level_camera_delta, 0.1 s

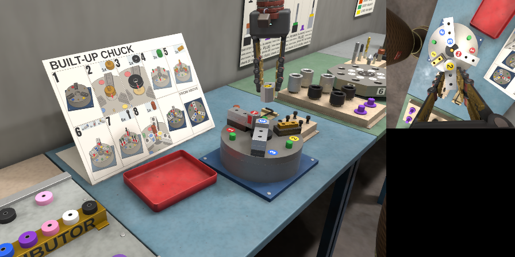R 199 301 822, 9 99 -7, -94 10 32, 32. Camera 507, 0 47 88, 100 -1 0

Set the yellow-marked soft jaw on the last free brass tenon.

R514499483499539499490
